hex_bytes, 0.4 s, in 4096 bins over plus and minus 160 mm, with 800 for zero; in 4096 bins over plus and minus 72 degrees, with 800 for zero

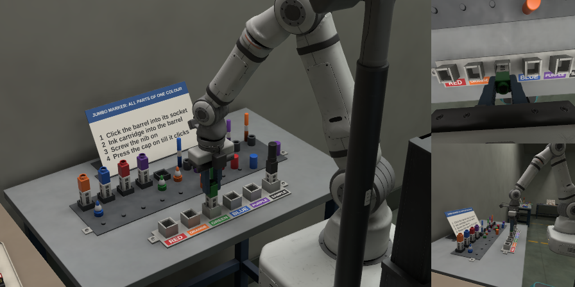R -18 949 1443, 0 100 0, 81 0 59, 23. Base. Camera 1036, 0 49 87, 100 1 0

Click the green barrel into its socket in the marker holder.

8007FE866800800800FF2800800800
